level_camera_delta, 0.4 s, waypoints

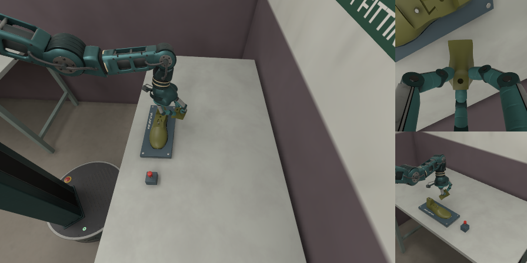R -57 584 510, 36 92 14, 76 -37 53, 24, tips 0 -20 152, 18 10 152, -18 10 151. Base. Camera 724, 4 82 57, 100 -4 0

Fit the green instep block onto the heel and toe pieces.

R488487490479440508485t500516492i486487491m515488491 B499500500
